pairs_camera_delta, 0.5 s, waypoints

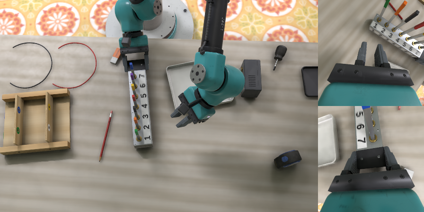R -77 -135 1230, 10 96 25, -99 10 0, 60. L 62 38 1060, -60 56 57, -46 -83 31, 24. Camera 1140, -3 -33 -94

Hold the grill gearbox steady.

R: position x=-29 y=+16 z=-5 rotation rx=-0.5 ry=-3.9 rz=-11.3 grip=-10
